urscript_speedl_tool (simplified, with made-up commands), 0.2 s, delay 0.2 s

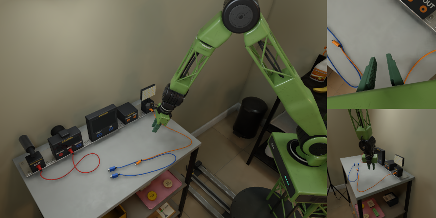R 17 932 920, -34 94 -4, -10 0 99, 26. Base. Camera 1000, 5 65 76, 100 -7 0

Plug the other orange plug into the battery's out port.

speedl(in_tool([0.038, -0.096, 0.023, 0.50, 0.45, -0.55]), a=5)
rq_move(190)
set_base([0.000, 0.000, 0.00])
